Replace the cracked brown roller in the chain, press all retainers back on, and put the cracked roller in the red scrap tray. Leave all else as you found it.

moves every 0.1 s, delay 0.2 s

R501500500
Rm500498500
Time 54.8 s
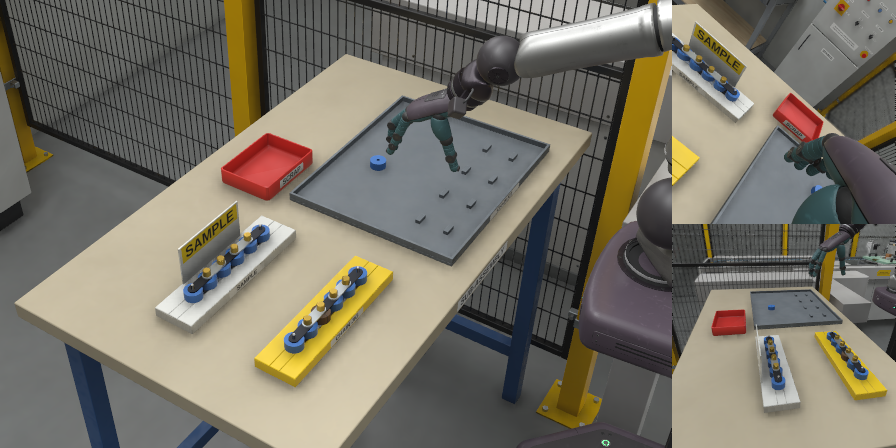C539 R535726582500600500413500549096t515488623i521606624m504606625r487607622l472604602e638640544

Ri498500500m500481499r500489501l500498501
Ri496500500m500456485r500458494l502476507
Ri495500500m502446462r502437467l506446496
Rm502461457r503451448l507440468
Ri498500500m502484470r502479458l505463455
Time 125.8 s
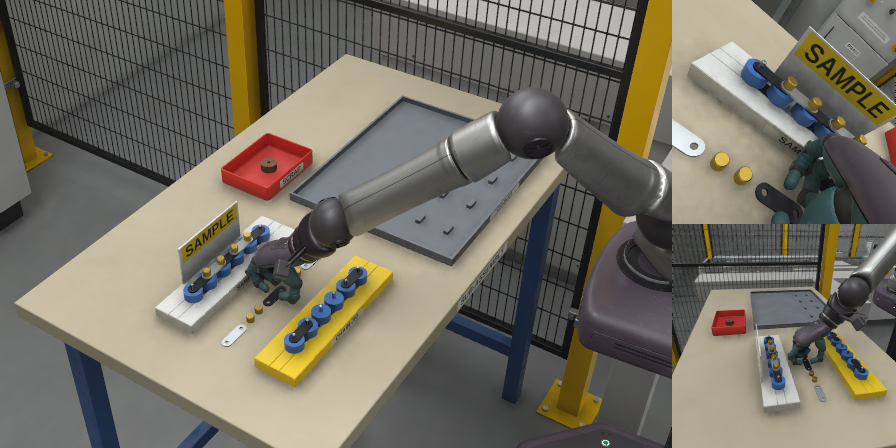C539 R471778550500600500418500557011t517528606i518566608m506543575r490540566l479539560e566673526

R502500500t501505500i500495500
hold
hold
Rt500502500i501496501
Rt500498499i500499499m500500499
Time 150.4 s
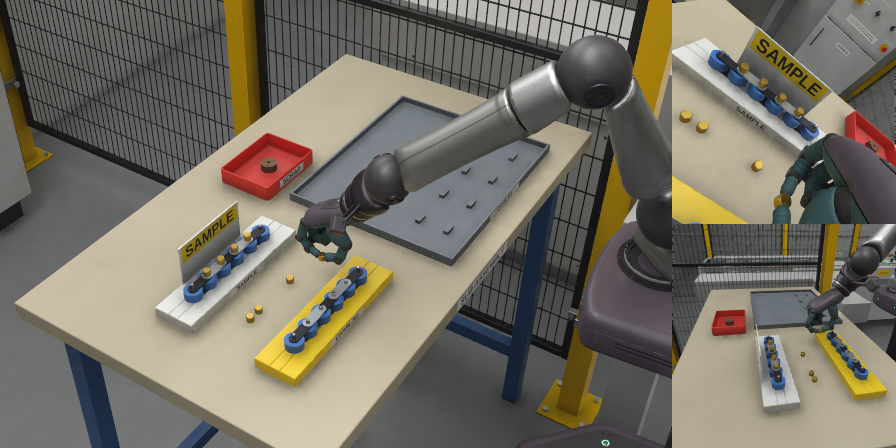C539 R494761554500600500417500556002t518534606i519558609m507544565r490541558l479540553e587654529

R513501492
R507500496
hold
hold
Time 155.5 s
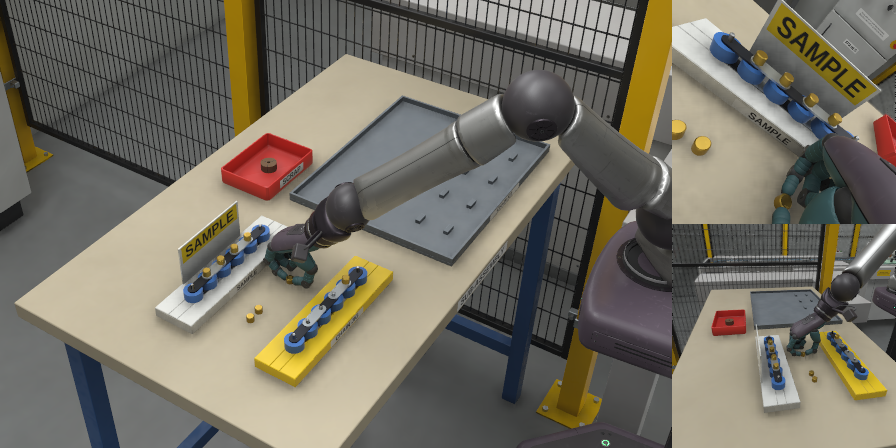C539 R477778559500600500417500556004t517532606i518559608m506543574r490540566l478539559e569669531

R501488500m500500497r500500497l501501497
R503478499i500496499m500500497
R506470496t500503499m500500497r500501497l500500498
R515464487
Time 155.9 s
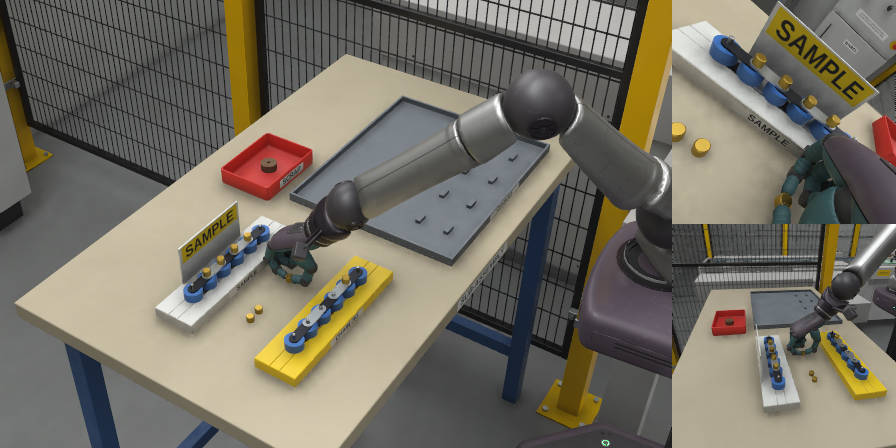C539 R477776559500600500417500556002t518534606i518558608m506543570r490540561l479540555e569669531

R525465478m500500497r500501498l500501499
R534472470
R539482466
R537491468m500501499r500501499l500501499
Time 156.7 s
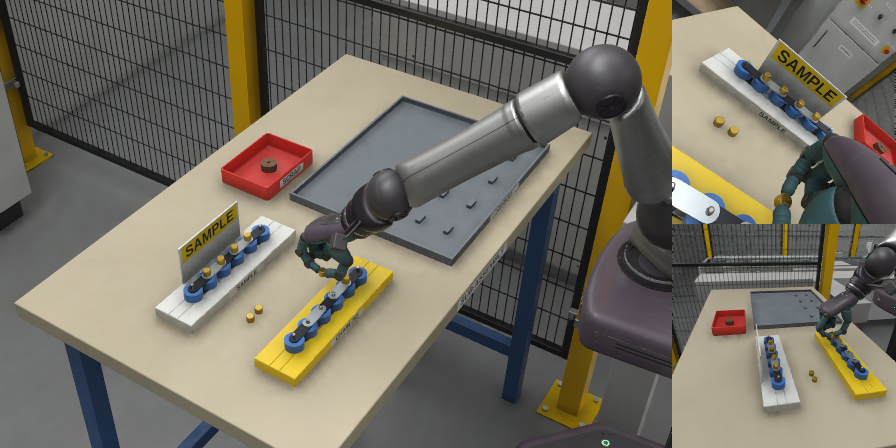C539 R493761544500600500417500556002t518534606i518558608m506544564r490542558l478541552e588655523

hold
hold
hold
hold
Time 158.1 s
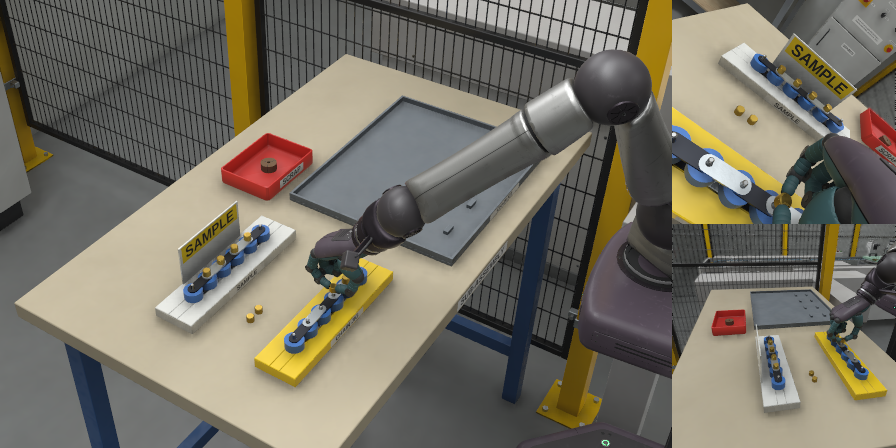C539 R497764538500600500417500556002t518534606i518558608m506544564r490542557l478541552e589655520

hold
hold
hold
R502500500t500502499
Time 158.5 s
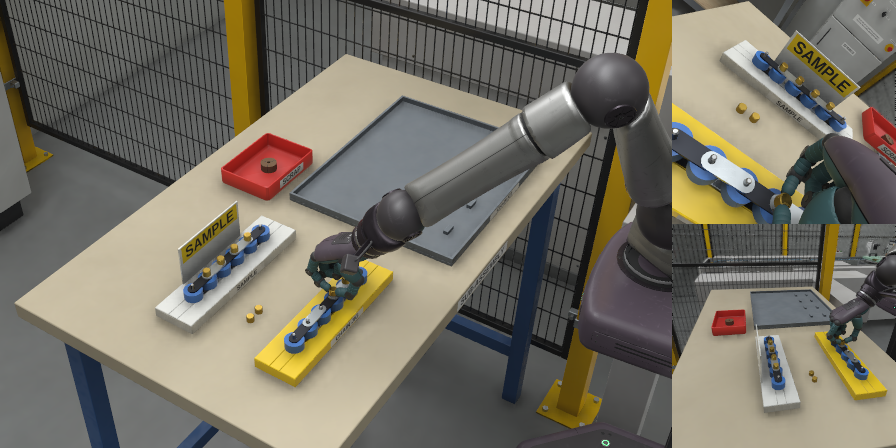C539 R496766538500600500417500556002t518534606i518558608m506544564r490542557l478541552e588656519

R501501500t500501500i500499500
Rt500499500i500501500
Rt500496501i500503499
Rt500494501i499505499
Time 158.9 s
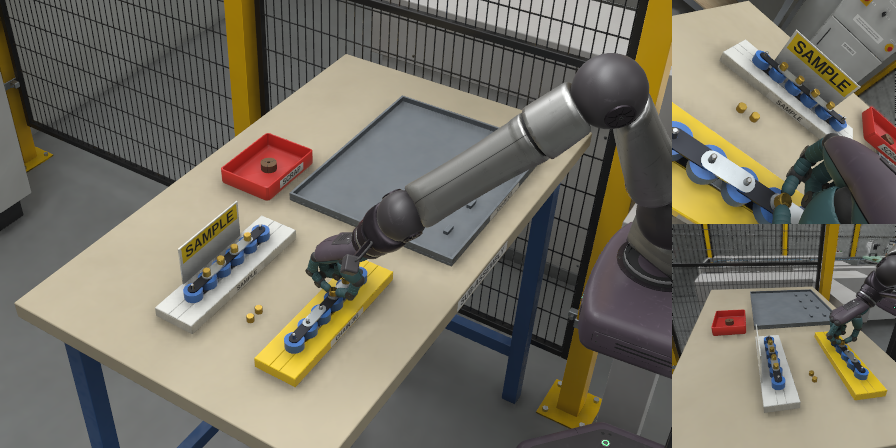C539 R497766538500600500417500556003t518534606i518558608m506544564r490542557l478541552e588656519

R502498501t499494500i499507500m500499504r500499504l500499502
R501492500t499498499i499504500m500499507l501497503
R499486500m500499507l501498504
R490483501m500500505r500500502l501498503
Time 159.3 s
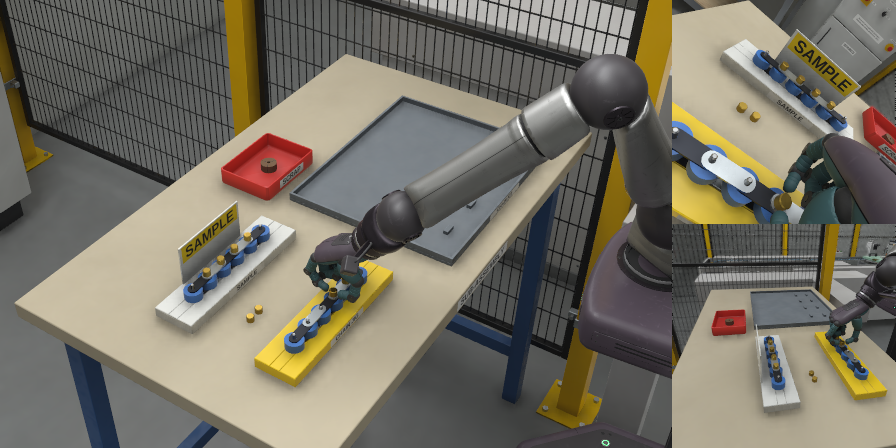C539 R496766538500600500417500556011t518528607i518564608m506544565r490542558l478541553e588656519

R480485502t500501500m500501503r500500502l500500502
R464491502r500500502l500500502
R453498502m500500501r500500502
R445507503m500500501r500500502l500500502
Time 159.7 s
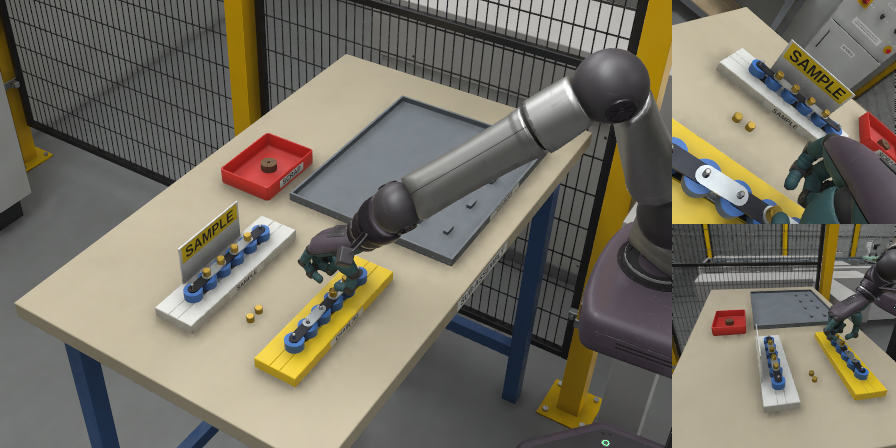C539 R493761538500600500417500556012t517528606i517566608m506543573r490541563l479538557e588656521

R445515503
R452524503r500499501
R463531502r500499501
R477533501
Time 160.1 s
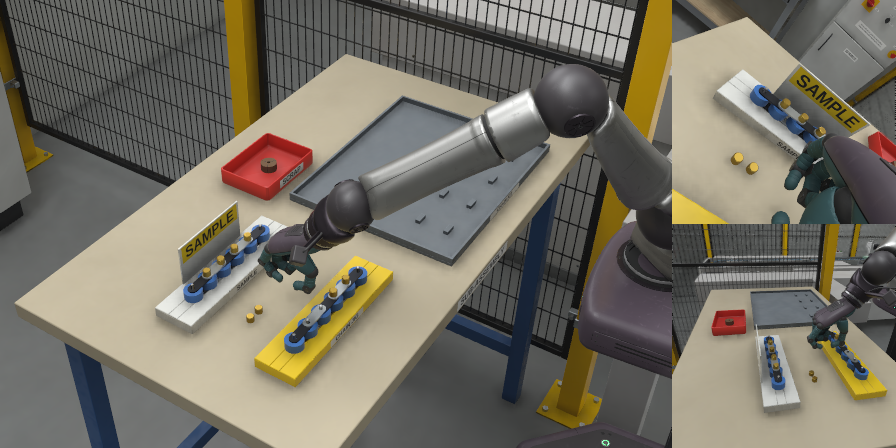C539 R475763539501600500417501556011t517528606i517566608m506543574r490541565l479539559e575664524

R489530501
R497522501
R500514501
hold
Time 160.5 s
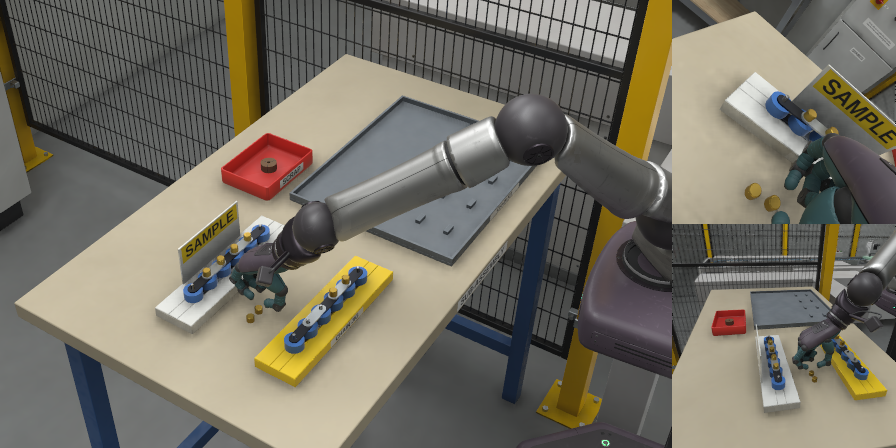C539 R465774540501600500417501556011t517528606i517566608m506544574r490540566l479539559e565675524

hold
R502500500
hold
hold
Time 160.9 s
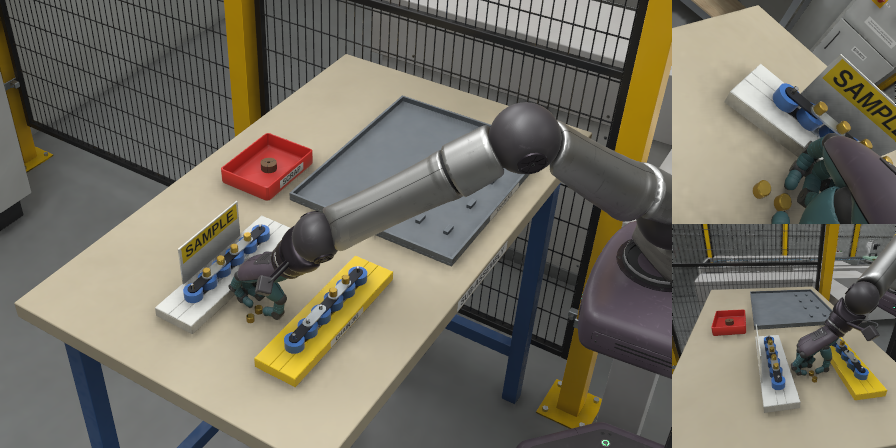C539 R464778540500600500417500556011t517528606i517566608m506544574r490540566l479539559e564678523

Rt501505500i501495500
hold
Rt500504500i500495500
Ri500495500
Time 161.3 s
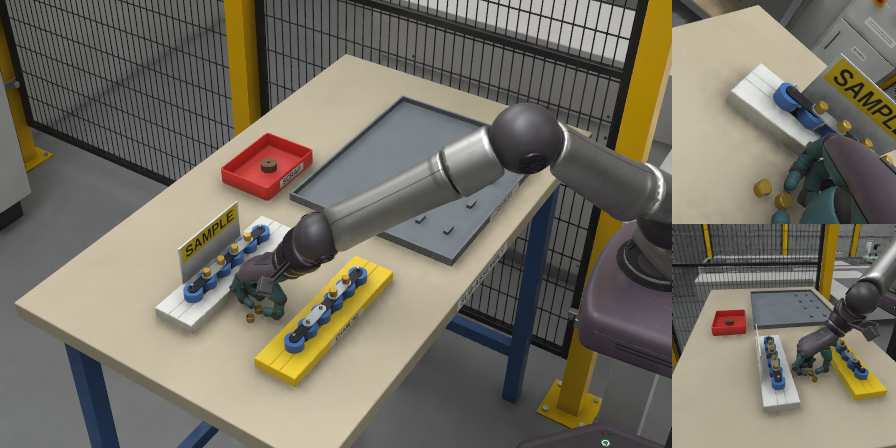C539 R465778540500600500417500556008t518531606i518563608m506544574r490540566l479539559e564678523

Rt500501500i501495500
Rt500497500i500499500
Rt500500499i500499499m500500499r500500499l500501499
R501499500t500503498i500498498m500500497r500500497l501500497
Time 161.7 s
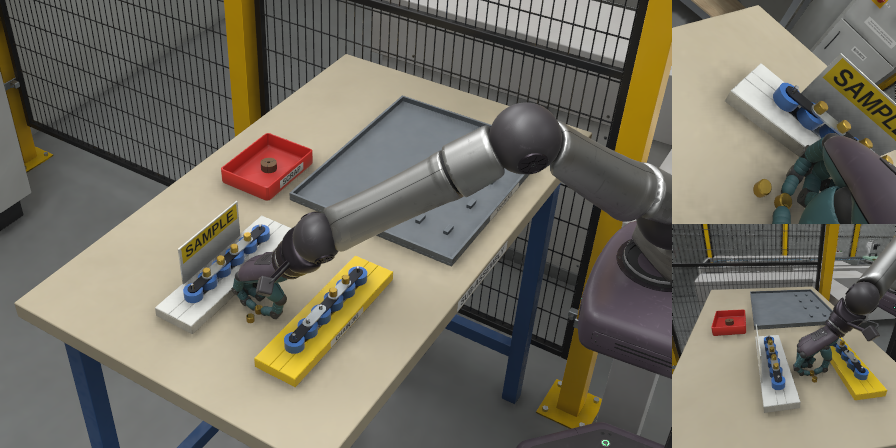C539 R465778540500600500417500556003t517533607i518559608m506544574r490540566l479539559e564678523

R501498500i501496498l501500497
R501494500m500500497r500500497l501500497
R501488500i501496499m500500497r500500497l500500498
R503477500t500502500m500500497l500500498
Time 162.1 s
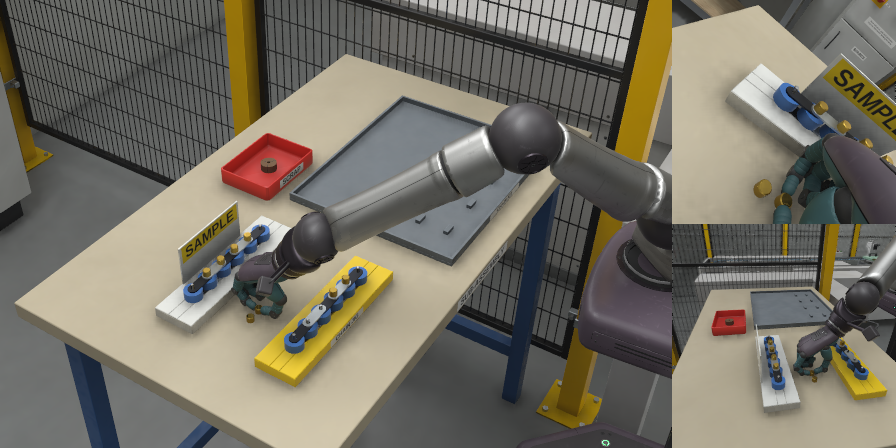C539 R465778540500600500417500556002t517533605i519558607m506544571r491540563l479539556e564678523

R508469499i500496498m500500497r500500497l500501498
R521463496m500500497
R535464491
R547472488m500501498r499501499l500501499
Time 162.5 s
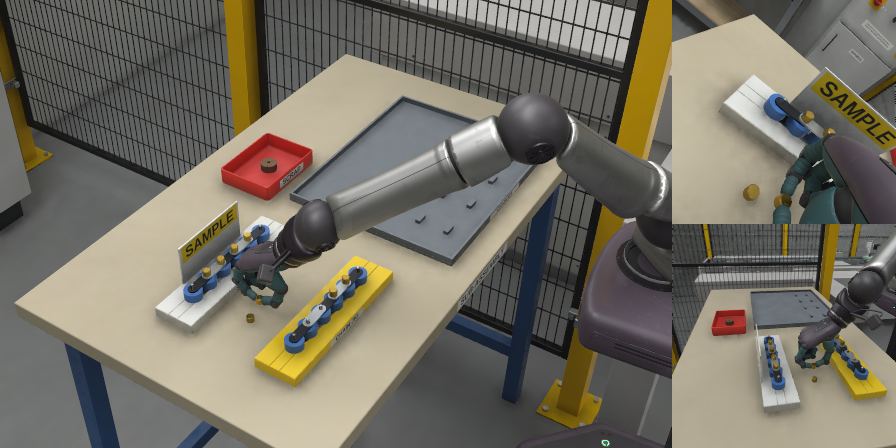C539 R466770540500600500417500556002t517533606i518558608m506544567r491540560l479540554e566674524

R552482486
R549492488
R542497490t501503498m500500499r500502499
R530500492
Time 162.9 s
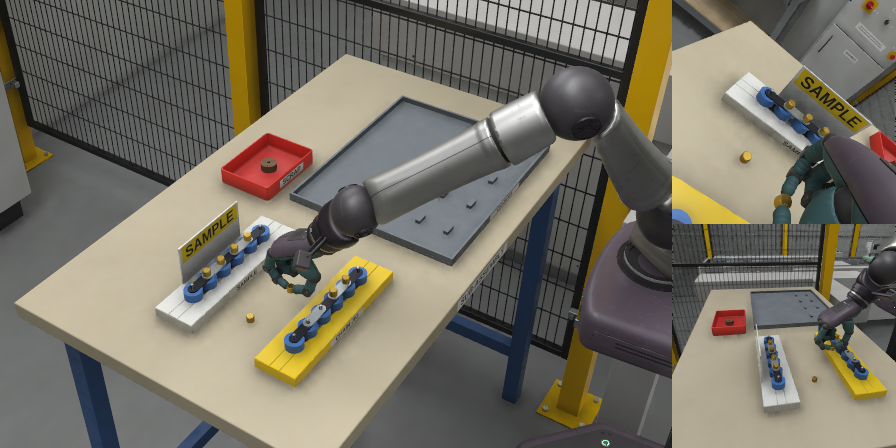C539 R481761535500600500417500556003t517533606i518558608m506545565r490541558l479541553e579662521

R521501495
hold
R506500499
hold
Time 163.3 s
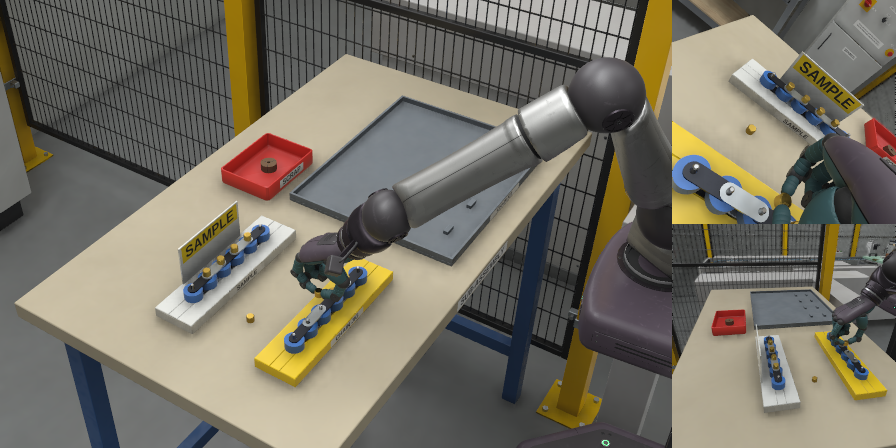C539 R491761532500600500417500556002t518534606i518558608m507545564r490542558l479541552e587657518

hold
hold
R500500498
R500502496
R500503494
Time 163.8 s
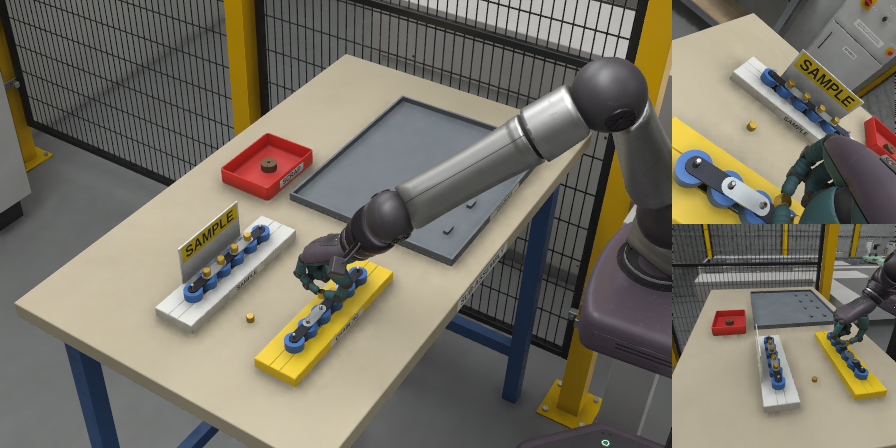C539 R492761532500600500417500556002t518534606i518558608m507545564r490542558l479541552e588657518

R500503495
R500504497
R501505499
R501505500
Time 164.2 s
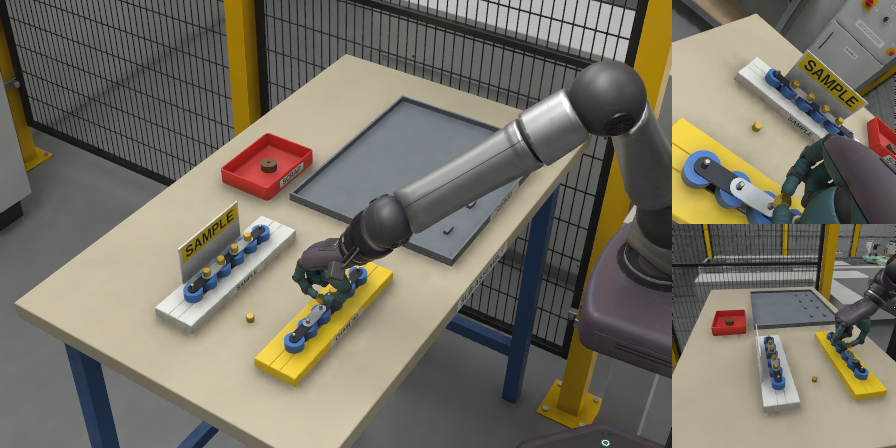C539 R491763530500600500417500556002t518534606i518558608m507545564r490542558l479541552e587658517

R502504500
R502504501
R502504501
hold
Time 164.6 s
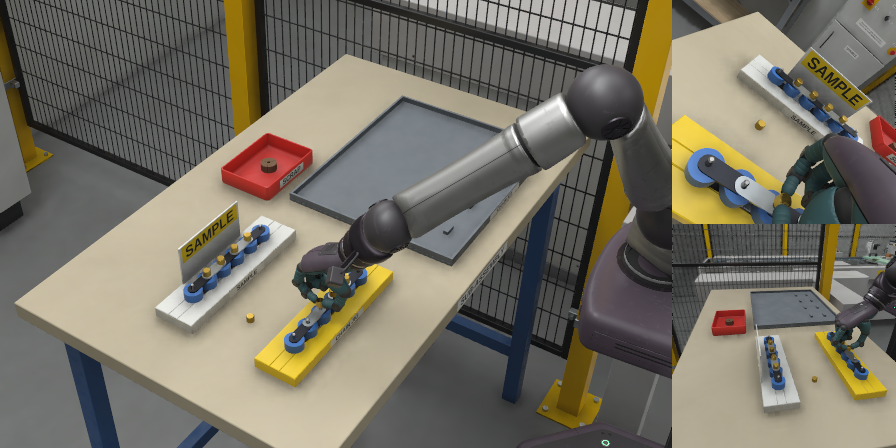C539 R491765530500600500417500556002t518534606i518558608m507545564r490542558l479541552e586659516

Rt499502499
hold
hold
R501500500t500501499i500498499
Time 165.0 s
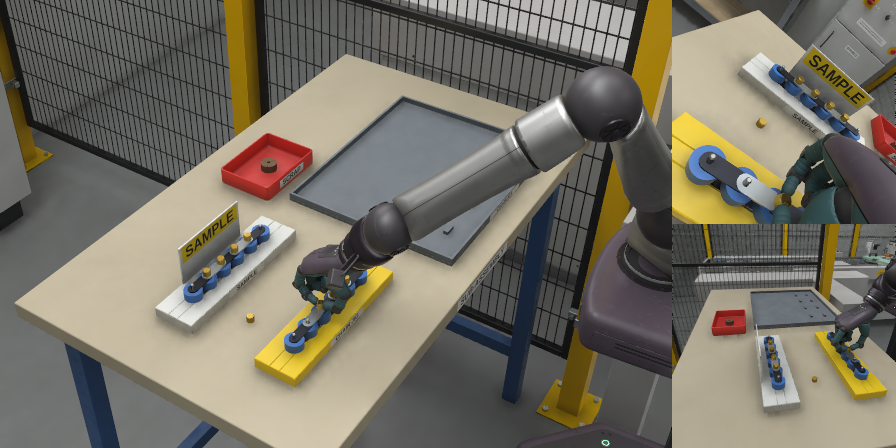C539 R491766530500600500417500556002t518534606i518558608m507545564r490542558l479541552e586659515

R501501500t501500500i500499500
Rt501498500i500502500
Rt500495501i499504499
Rt499493501i499507499m500499502r500500502l500500502
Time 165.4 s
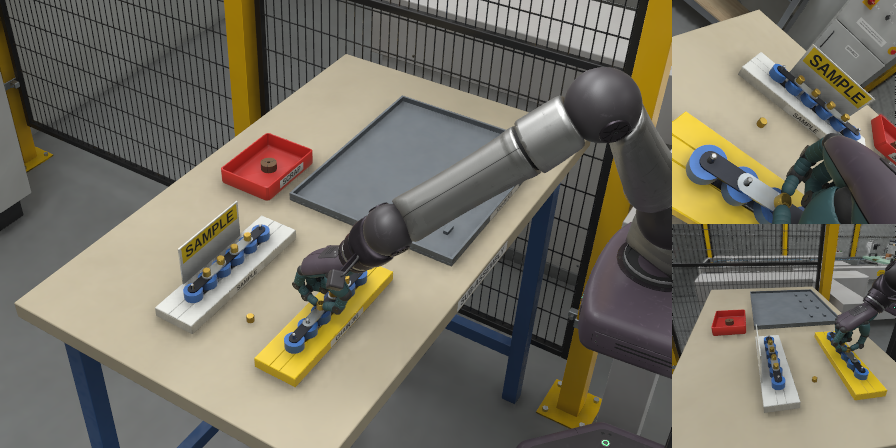C539 R491766530500600500417500556003t518533606i518559608m506545564r490542558l479541552e586659515

R501498501t499496500m500499506r500500503l500500503
R501492501t500499499m500499507r500500504l500499503
R499486501m500500506r500500503l500500503
R491483502t500501500m500500504l500500502
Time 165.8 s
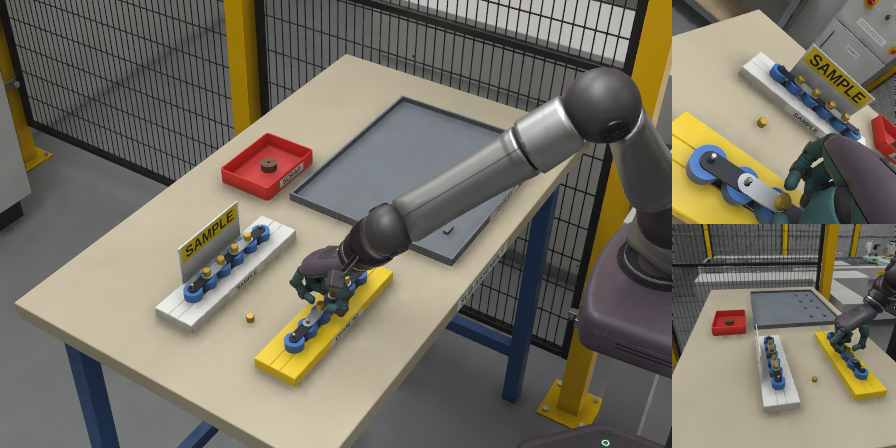C539 R491766530500600500417500556012t517527607i517566607m507543568r490542560l478541555e586659515

R481485503r500500502l500500502
R466491505r500500502
R455498507m500500501
R448507508r500499501l501500501
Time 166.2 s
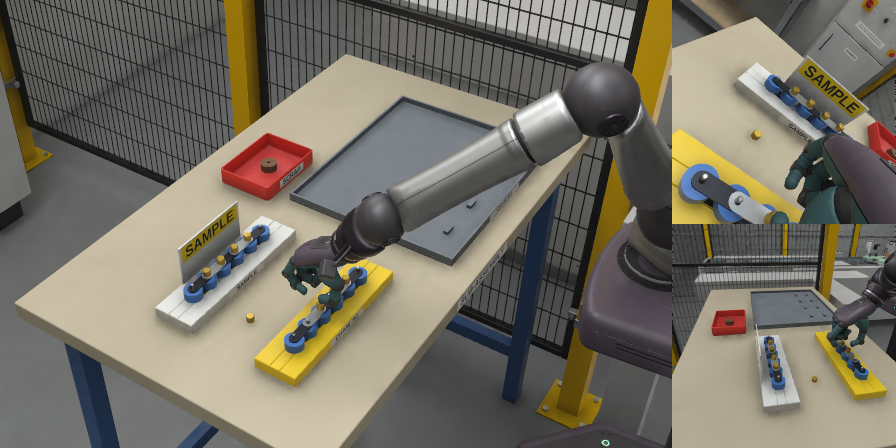C539 R487761531500600500417500556012t518528606i517566607m507543573r490542563l478540558e585659517

R448515508r500499501
R455525508l500499501
R466532506r500499501l500499501
R480532504e476529502
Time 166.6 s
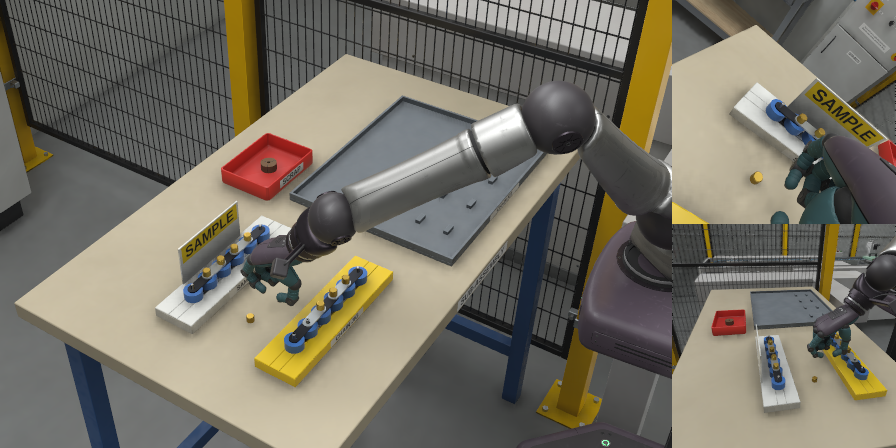C539 R469764534501600500417501556011t518528606i517566607m507543574r490541565l479540559e573668521

R491529501r500499501e484521500
R498520500
R500514500
hold
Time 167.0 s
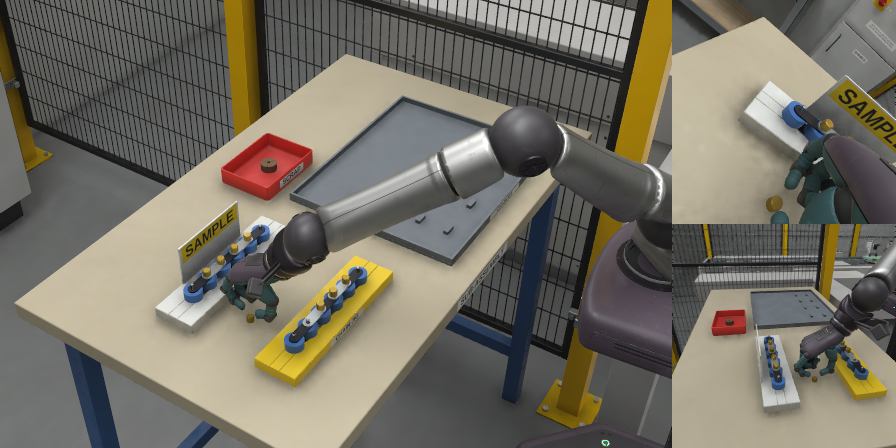C539 R462775535501600500417501556011t518528606i517566607m507543574r490540566l478539560e564678522

hold
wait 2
Rt500505500i501496501
R501499501
Ri501495500
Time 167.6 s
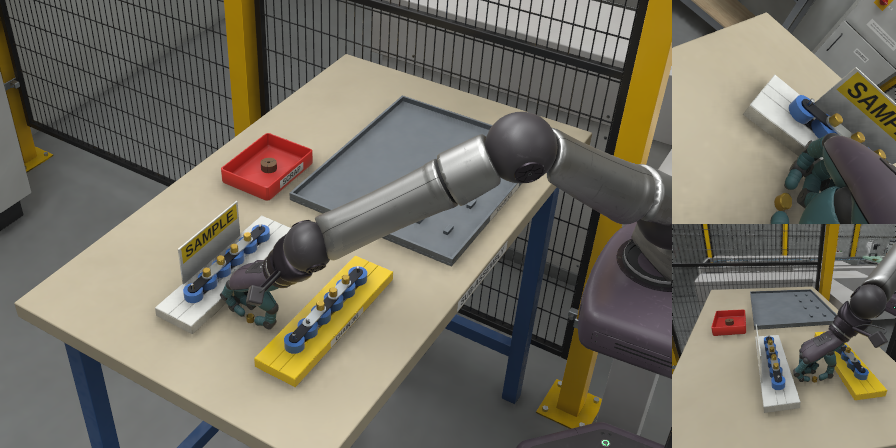C539 R461778535500600500417500556011t518528606i517566607m507543574r490540566l478539560e562680521

Ri500495500
Rt500501500i500495500
Rt500502500i500497500
Rt500499499i500499499
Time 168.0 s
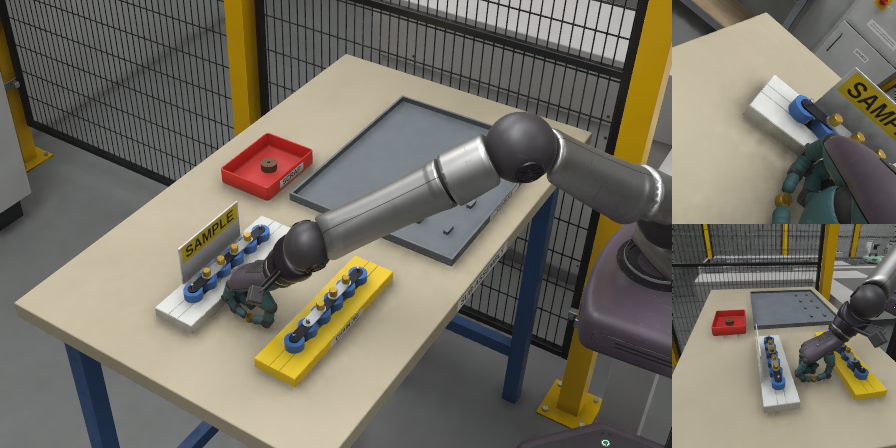C539 R461778535500600500417500556004t518533607i518561608m507543574r490540566l478539560e562680522

Rt501502498i501497498m500500497r500500497l501500498
R501496501
R501492500t500504498i500496498m500500497r500500497l501500497
R503483500i500496498m500500497r500500497
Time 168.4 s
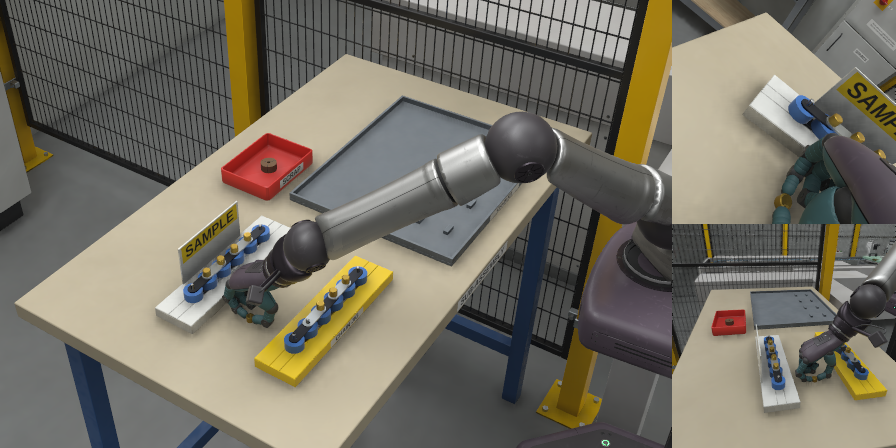C539 R461778535500600500417500556003t518532606i518559608m507543573r490540565l479539559e562680522

R505473499t500503499m500500497r500500497l500500498
R513466496m500500497r500500497l500500498
R525463490m500500497l500500498
R538468485
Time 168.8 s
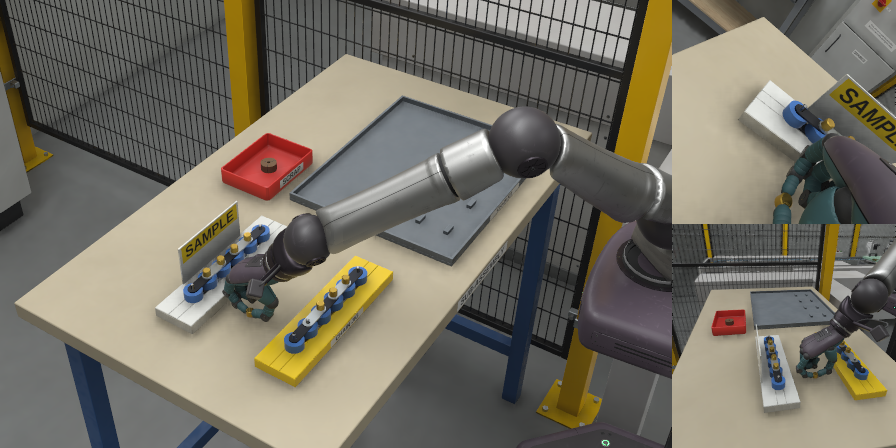C539 R462773535500600500417500556002t518534605i518558608m507543569r490540561l479539556e564678522

R547476482m500501498r500501498l500501498
R548487482
R543495484
R534499487m500500499r499502499l500501499
